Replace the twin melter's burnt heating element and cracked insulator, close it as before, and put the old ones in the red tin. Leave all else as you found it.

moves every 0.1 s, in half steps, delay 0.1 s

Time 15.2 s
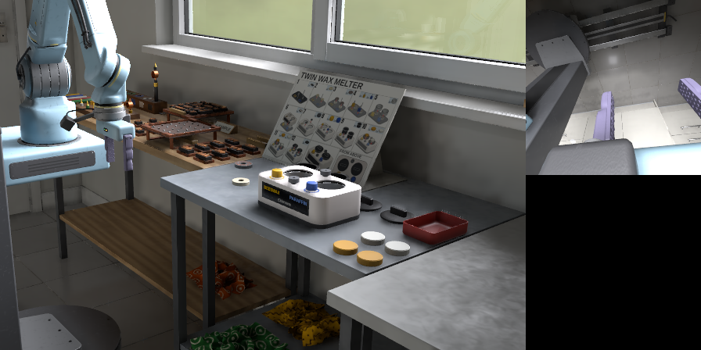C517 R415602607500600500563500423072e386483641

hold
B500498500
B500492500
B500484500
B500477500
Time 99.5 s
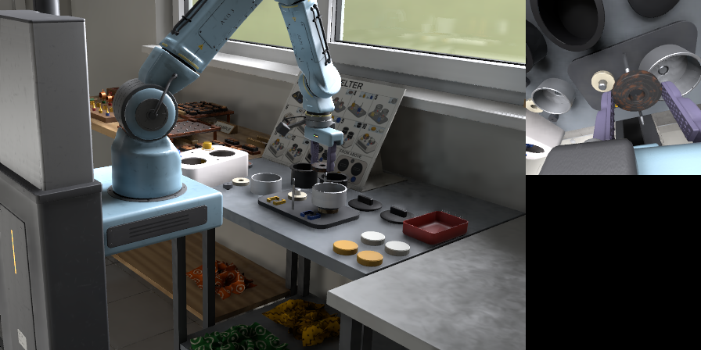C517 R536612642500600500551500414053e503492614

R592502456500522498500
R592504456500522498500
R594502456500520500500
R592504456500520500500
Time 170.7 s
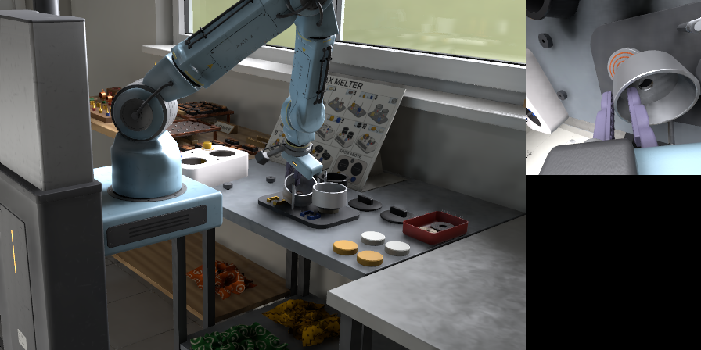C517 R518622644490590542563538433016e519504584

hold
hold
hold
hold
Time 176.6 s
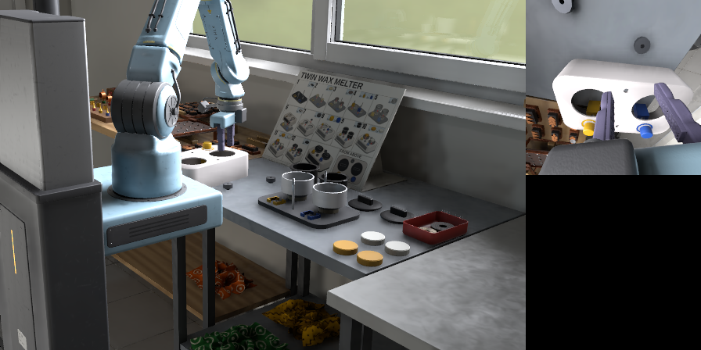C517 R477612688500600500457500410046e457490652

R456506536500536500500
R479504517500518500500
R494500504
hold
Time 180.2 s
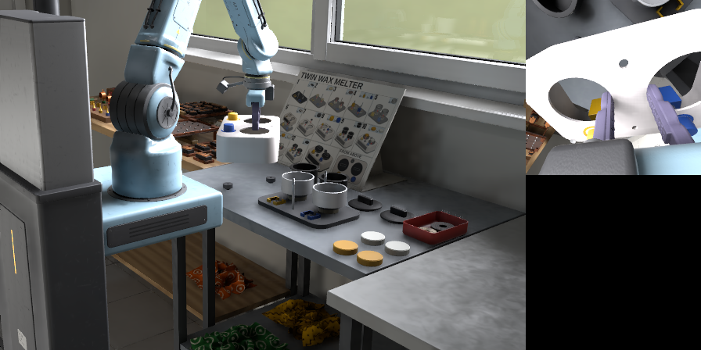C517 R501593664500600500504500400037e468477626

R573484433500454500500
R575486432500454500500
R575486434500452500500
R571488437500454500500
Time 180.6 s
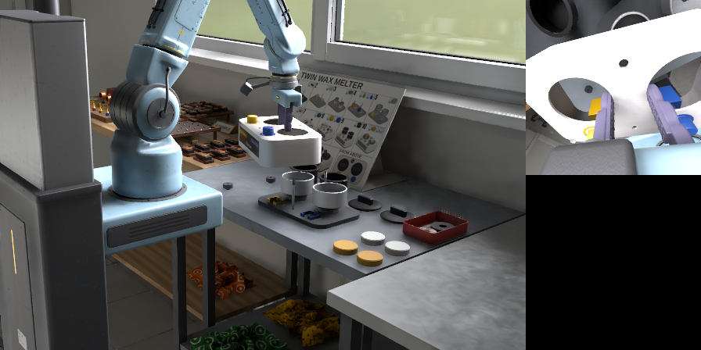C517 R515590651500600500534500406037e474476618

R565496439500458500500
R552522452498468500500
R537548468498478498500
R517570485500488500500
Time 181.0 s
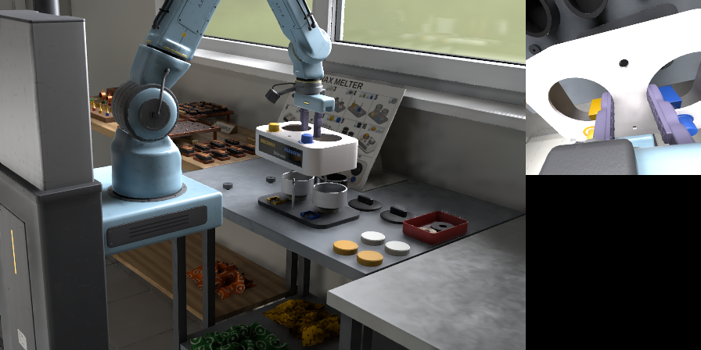C517 R528595638500600500561500421037e485479611

R504578496500496500500
R500576500
R498562502
R498544498
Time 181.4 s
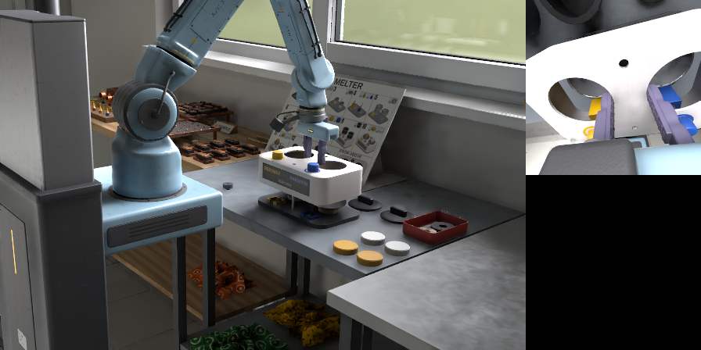C517 R529609638500600501562500422037e494486615

R500530498
hold
R500502500
hold
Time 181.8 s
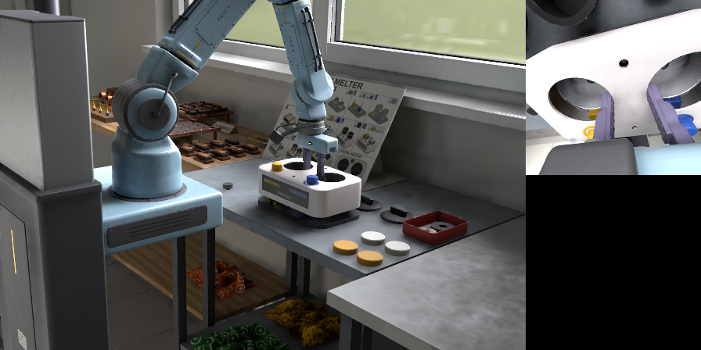C517 R529615638500600501562500422037e499490618

hold
R500498500498500500500
R500500500496500502500
R500502500496498502500
R500506500
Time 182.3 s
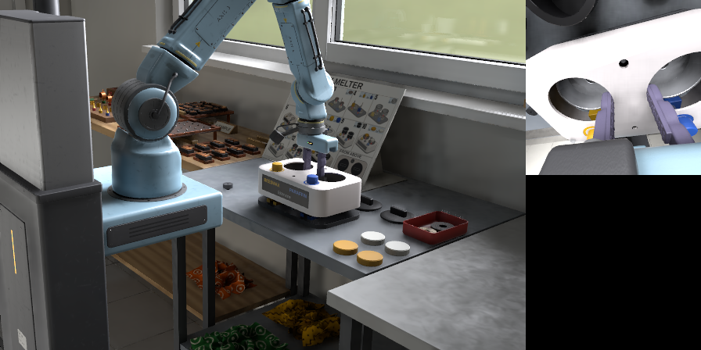C517 R529615638499600499563499422037e499491619

R498508500
R498510500
R500510500
R500510498
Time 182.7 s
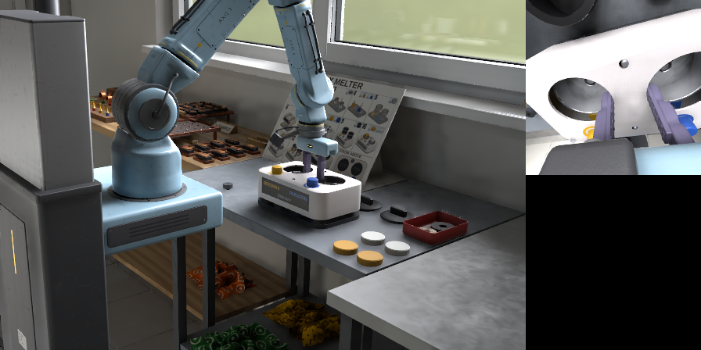C517 R529618638499600499563499422037e500492620

R500506500
R500502500
hold
hold
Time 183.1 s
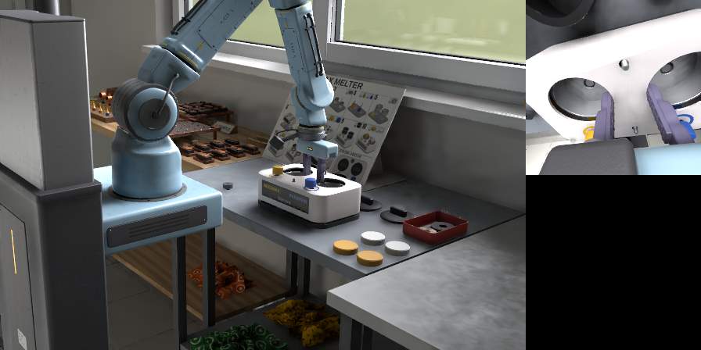C517 R529619638499600499563499422037e501493621

hold
R500494500
R500490500
R500492500
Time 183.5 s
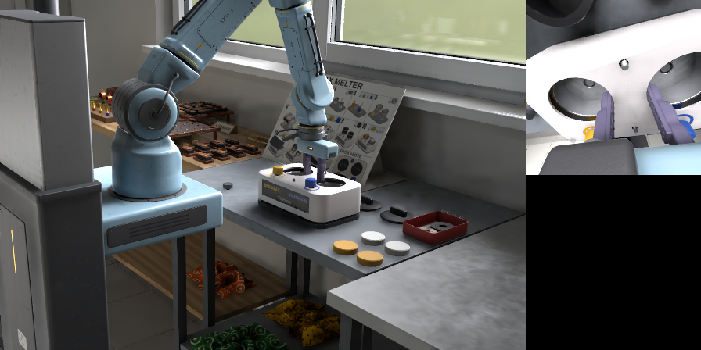C517 R529618638499600499563499422037e500492621

R502494502
R500496502
R496498500
R496498498
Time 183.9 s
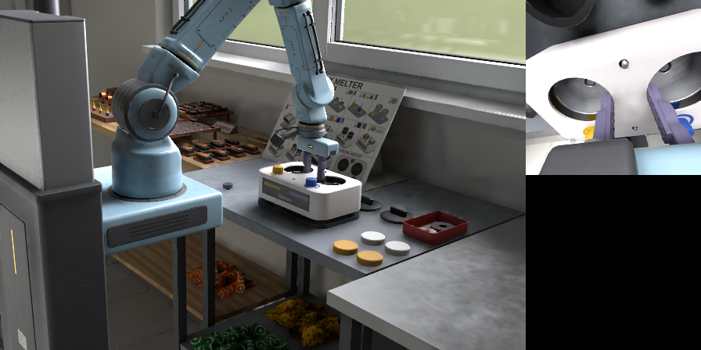C517 R529617638500600499563499422037e500492620

R498498496
R502498496
R504498498
R504500502
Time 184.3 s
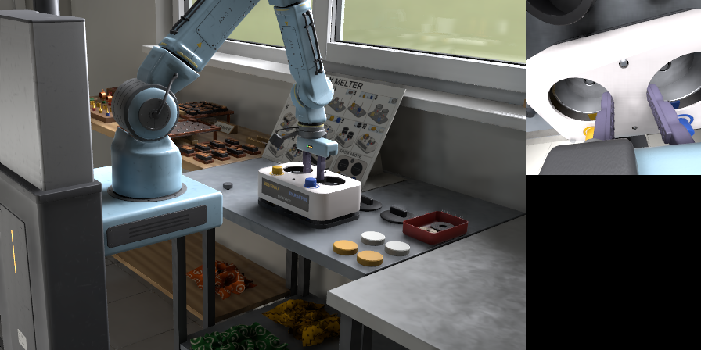C517 R529617637500600499563499422037e500492620

R500500504
R498500504
R496498500
R496498498
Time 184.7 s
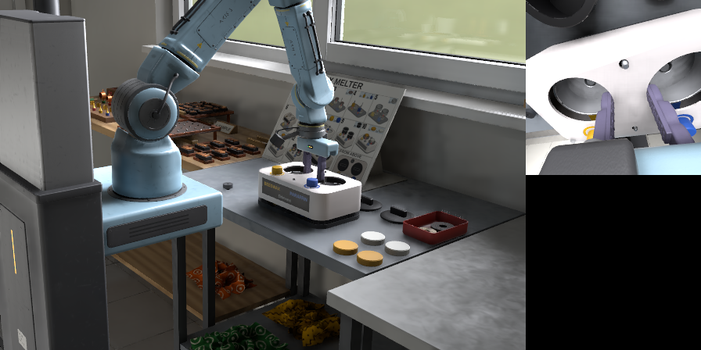C517 R529617638499600499563499422037e500492620

R498498496
R502500496
R504500498
R504500502
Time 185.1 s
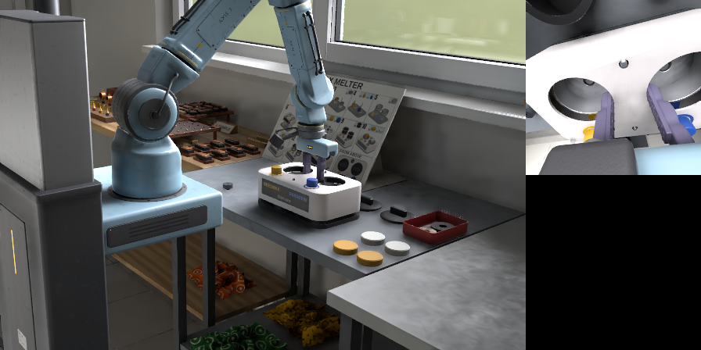C517 R529617637499600499563499422037e500492620

R500500504
hold
R498500500
R498502498
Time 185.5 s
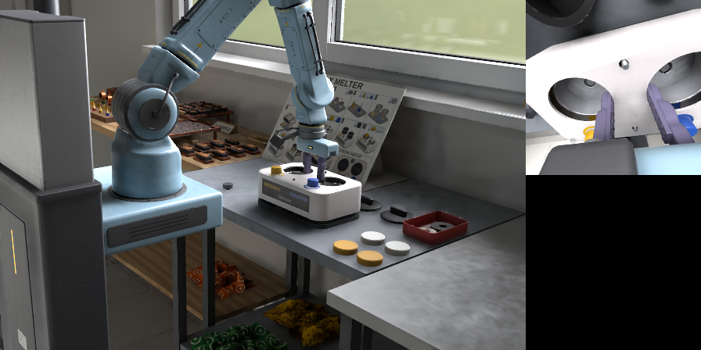C517 R529618638499600499563499422037e500492621

R500504498
R500504498
hold
hold
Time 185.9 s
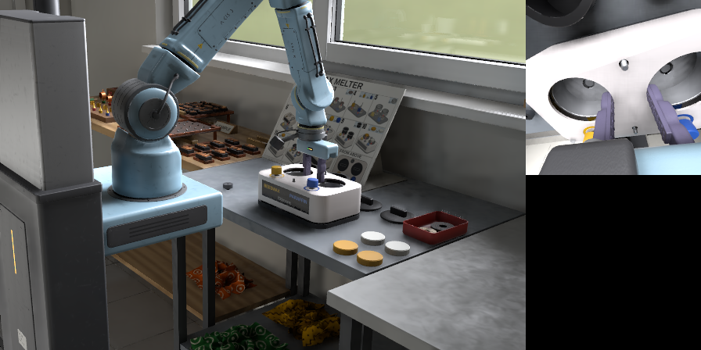C517 R529619638499600499563499422037e501493621

hold
R500494500
R500490500
R500490502
R502494502
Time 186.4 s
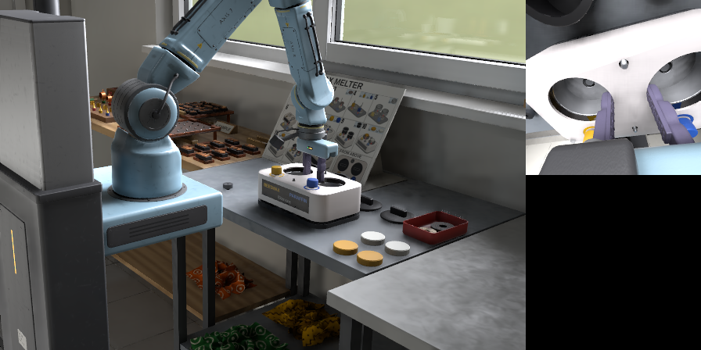C517 R529618638499600499563499422037e500492620

R500498502
R496498500
R496498498
hold
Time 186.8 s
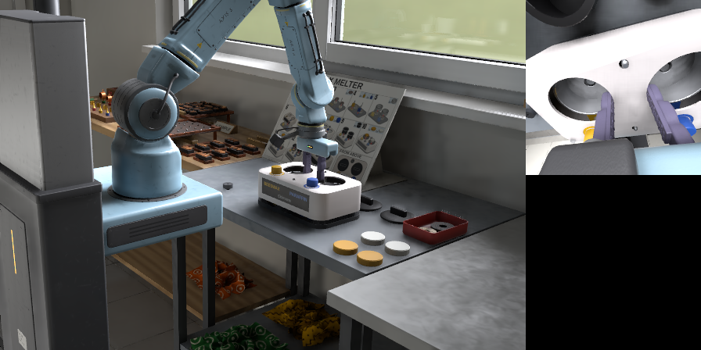C517 R529617638499600499563499422037e500492620

R502498496
R504498498
R504498502
R500500504
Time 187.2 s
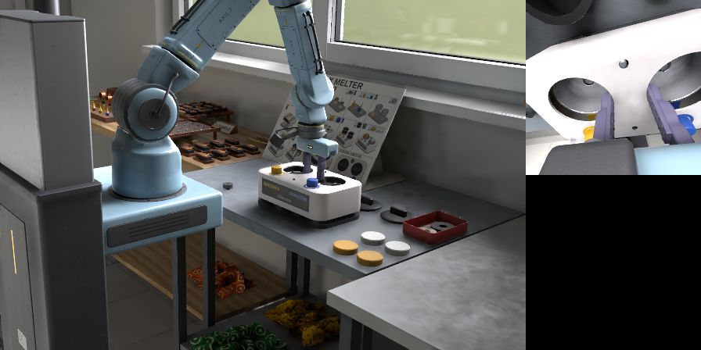C517 R529617637499600499563499422037e500492620

R496500504
R496498500
R498498498
R498498496
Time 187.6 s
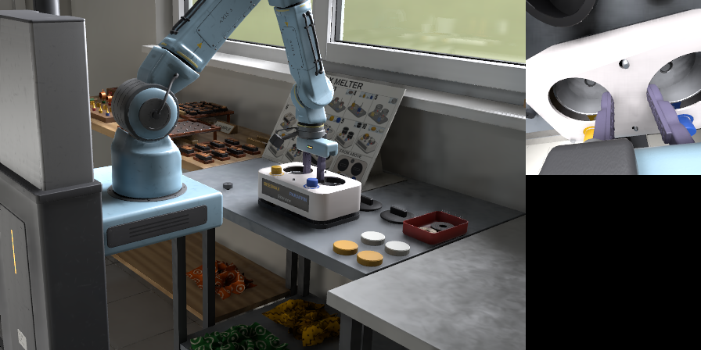C517 R529617638500600499563499422037e500492621

R502498496
R504498498
R502500502
R500500504
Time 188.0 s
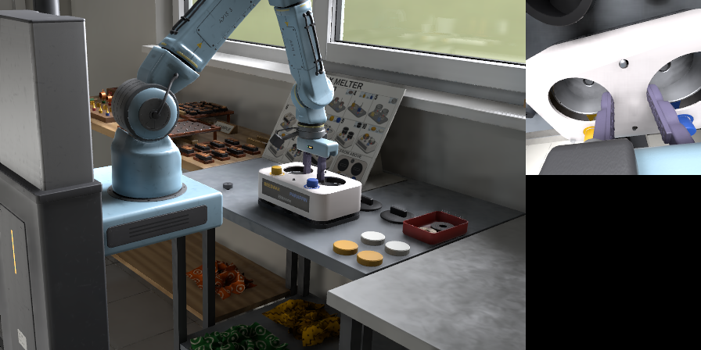C517 R529617637500600499563499422037e500492620

hold
R498500498
R498502498
R500504500
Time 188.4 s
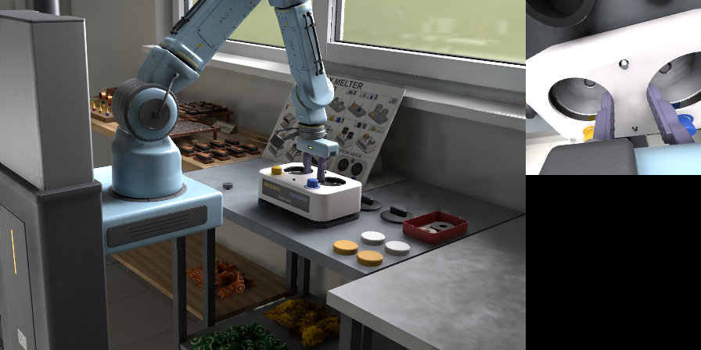C517 R529618638500600499563499422037e500492620

R500502500
hold
hold
hold
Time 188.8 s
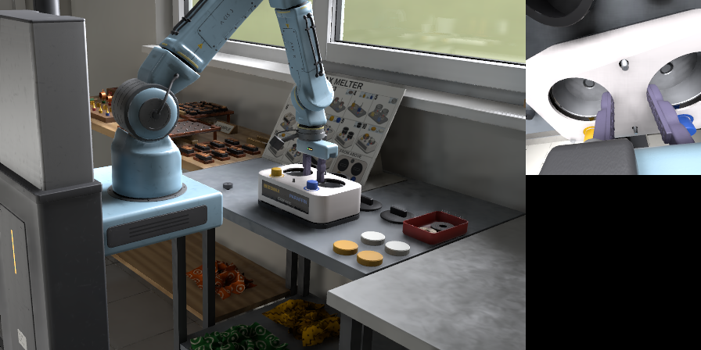C517 R529619638499600499563499422037e501493621

R500504500
R500506500
R500504502
R498502500500500500510
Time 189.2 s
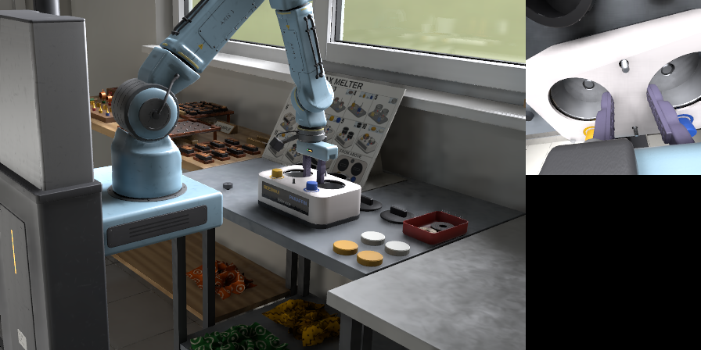C517 R529620638499600499563499422037e501493621

R498500500500500500508
hold
hold
hold
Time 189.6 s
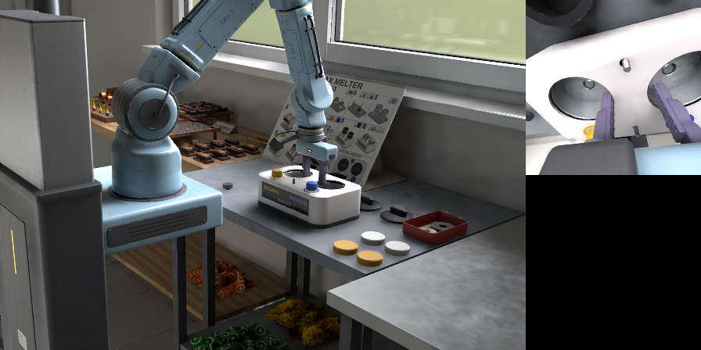C517 R529620638499600499563499422045e501494621

hold
R500498502
R498484502502500500500
R496468502502500498489
R490442490
R481426479
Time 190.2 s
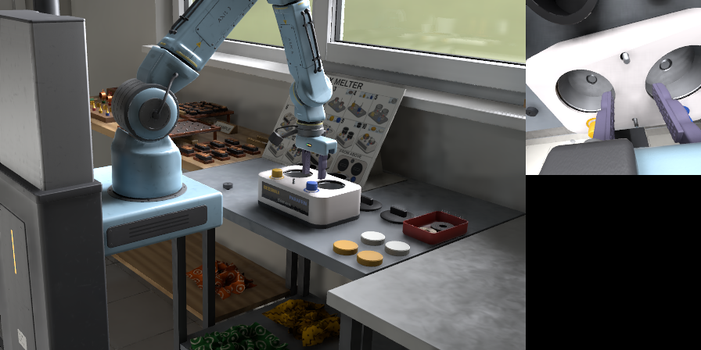C517 R528615638500600500563500422040e499491620

R468444461
R460478450
R464514456
R477532469
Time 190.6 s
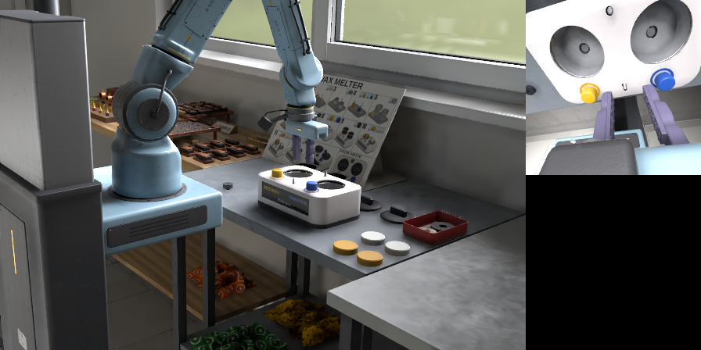C517 R521606630501600500563499422034e489482612

R487526485
R496508494500502500500
hold
hold
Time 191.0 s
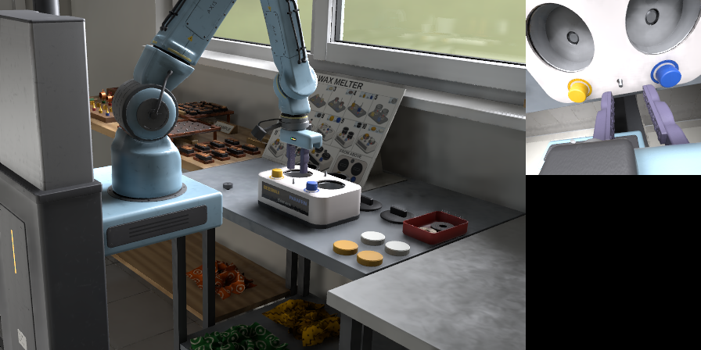C517 R518610627500600500562500422034e491483612

R489486515
R473474529
R454482548
R443504563
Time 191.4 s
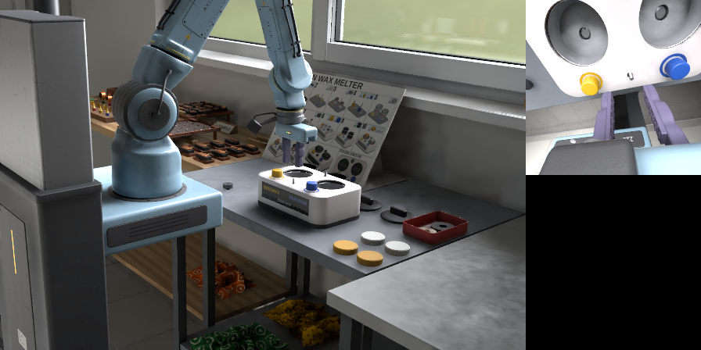C517 R515606631501600500562499422034e488481613

R435518575
R430524577
R428528577
R431532575
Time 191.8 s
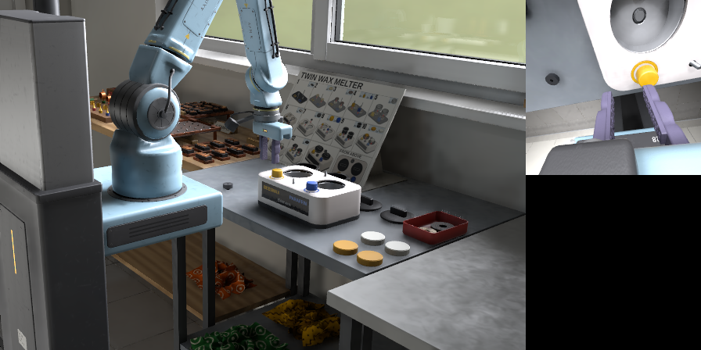C517 R500610647501600500562499422034e481482625

R433538573
R433544571
R435548571
R439548569
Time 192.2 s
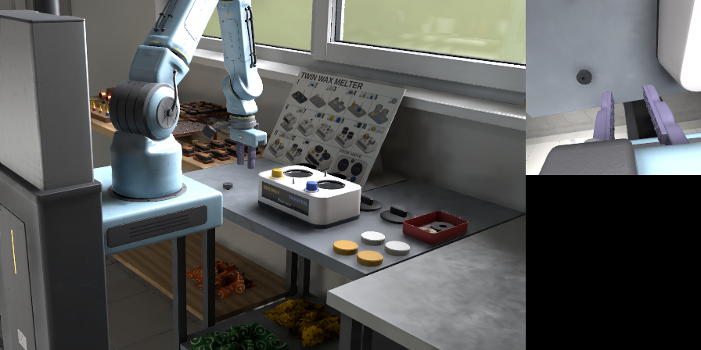C517 R486619663501600499562499422034e473488642

R449542556502500502500
R462530540
R479516523
hold
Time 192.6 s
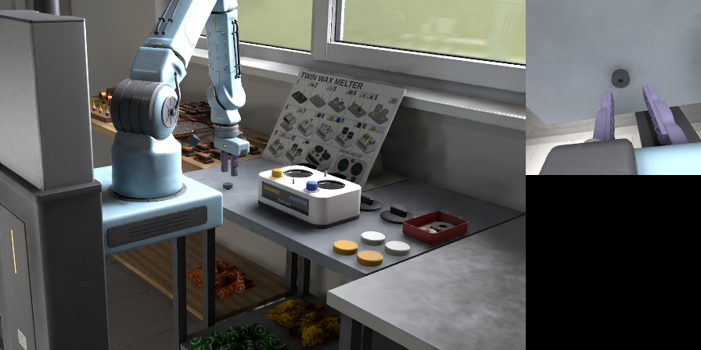C517 R476627674500600500562500422034e467496655

R500500500500500500500
hold
R502504500
R504526498
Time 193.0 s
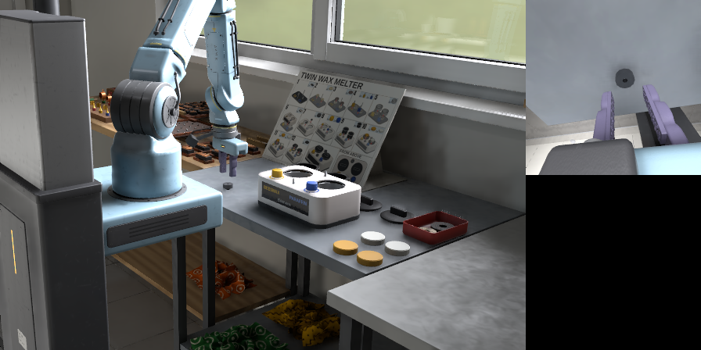C517 R476627674500600500562500422034e467497656

R504548498
R502548500
R500532500
R502516496
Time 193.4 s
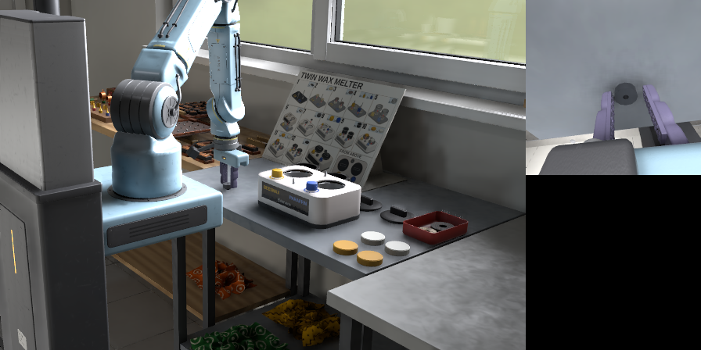C517 R476636674500600500562500422034e470504661

R504506496
hold
hold
R500500500500500500484
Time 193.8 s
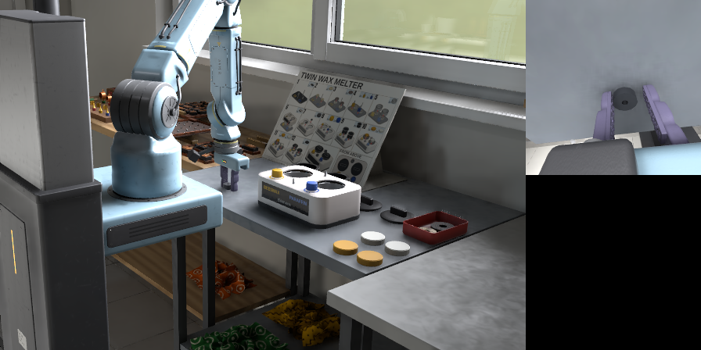C517 R477637674500600500562500422034e471505662

hold
hold
hold
hold
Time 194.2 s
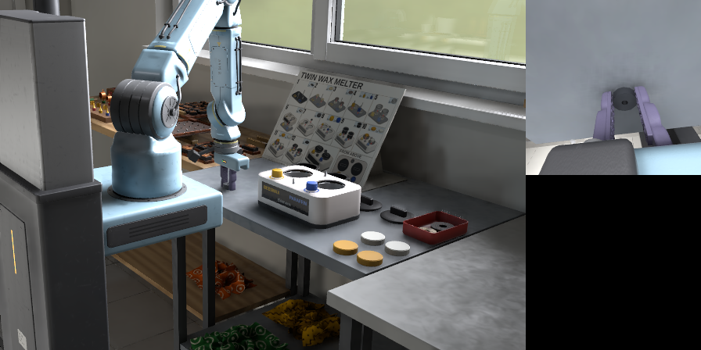C517 R477637674500600500562500422024e471505662

hold
R500500500500500500492
hold
hold
hold
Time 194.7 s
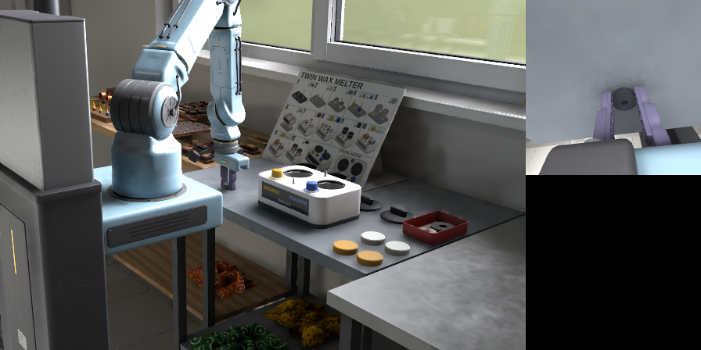C517 R477637674500600500562500422024e471505662

hold
R502478496500494500500
R508456490500484500500
R525444473500454500500
R542442456500420500500
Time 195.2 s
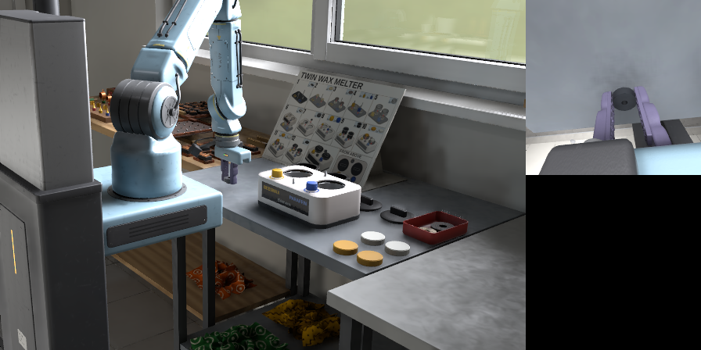C517 R478631672500600500570500428024e470501658

R551442442500400500500
R551444440500396498500
R551448442500398498500
R549454444500402500500
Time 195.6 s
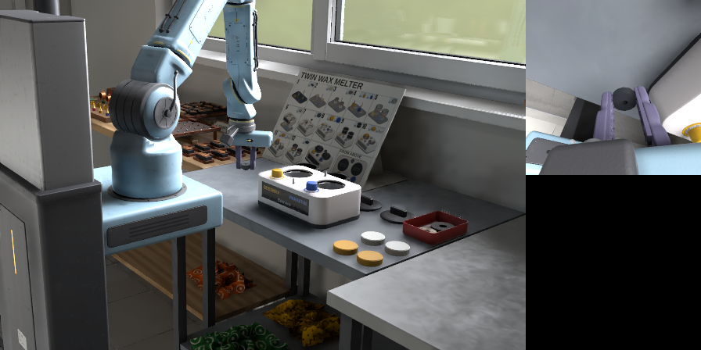C517 R489619660500600500600500493024e479490641

R550460446500404500500
R548468446500404500500
R546474448500406500500
R544478450500412500500
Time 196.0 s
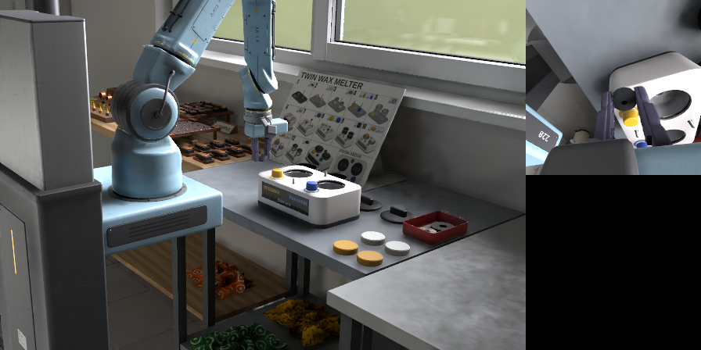C517 R499611648500600500579500561024e488484621

R544478450500414500500
R542478452500418500500
R542480454500418500500
R540482454500418500500
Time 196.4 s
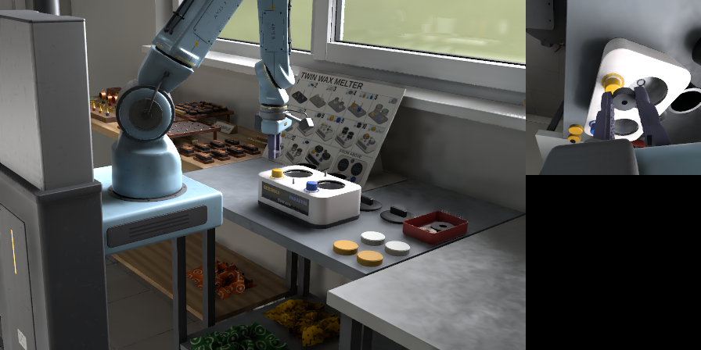C517 R508606637500600500528500596024e495483603

R538484454500420500500
R540486454500420500500
R538498458500424500500
R536520460500428500500
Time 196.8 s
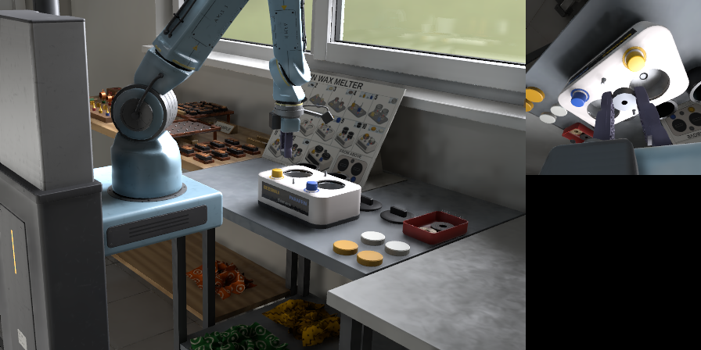C517 R517603626500600500462500593024e499485584

R527536469500444500500
R515538483500470500500
R506526496500490498500
R500512500
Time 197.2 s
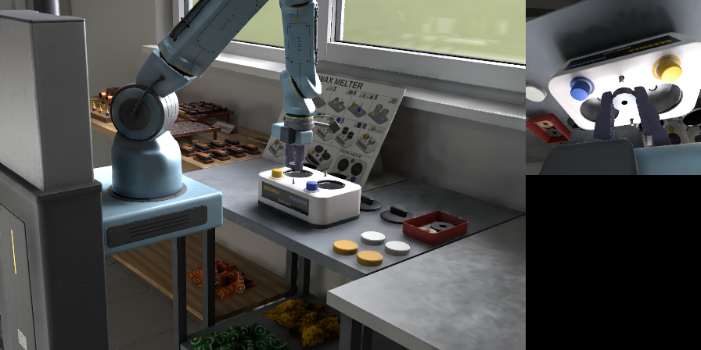C517 R521610622500600500439500579024e505489581

R498502500500500500500
hold
R500500500
hold
R500502500
R500504500
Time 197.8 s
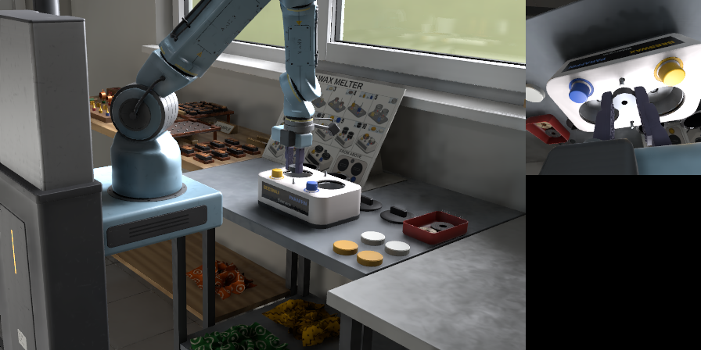C517 R521610622500600500439500579024e506490582

R500508500
R498510500
R498512500
R500510500
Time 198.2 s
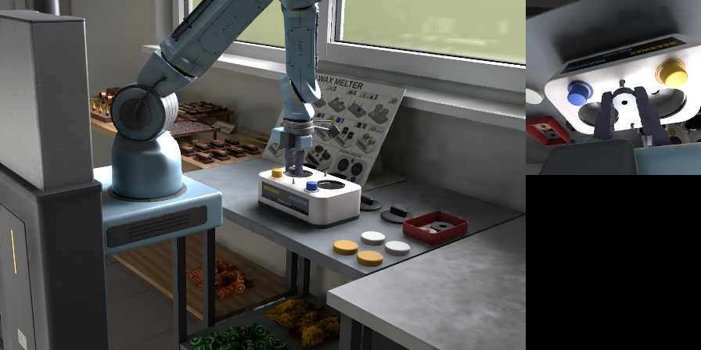C517 R521612622500600500439500579024e507491583

R500510500
R500510500
R500512500
R500512500
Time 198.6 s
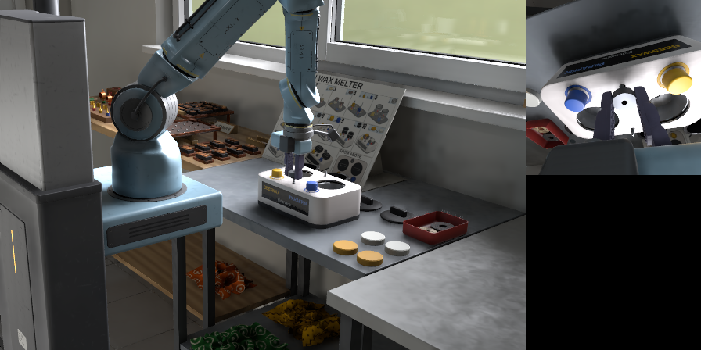C517 R521614622500600500439500579024e509492584

R500512500
R500508500
hold
R500500500
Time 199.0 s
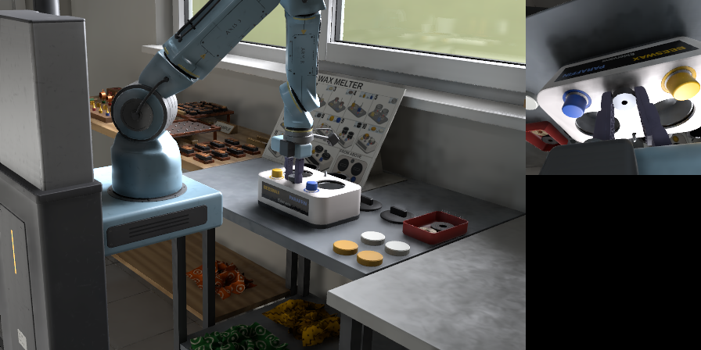C517 R521617622500600500439500579024e510493585

hold
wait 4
R496500498500544500500e486486533
R492502496500588500500
R490502498500608500500
